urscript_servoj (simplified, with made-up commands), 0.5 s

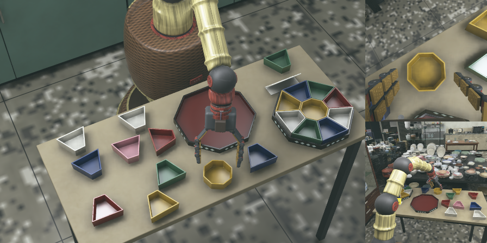R joints 20 24 18 76 -10 40 23, 739 -292 871, 32 -23 -92, -60 -80 0, 109. Torso joints 13. Camera 1572 -971 2439, -51 34 -79, 56 83 -1
servoj([0.3526, 0.4209, 0.3110, 1.3255, -0.1701, 0.6977, 0.4018])
rq_move(45)
set_torso([0.013])

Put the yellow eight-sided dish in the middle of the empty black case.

servoj([0.3541, 0.4383, 0.3179, 1.3193, -0.1732, 0.6791, 0.4046])
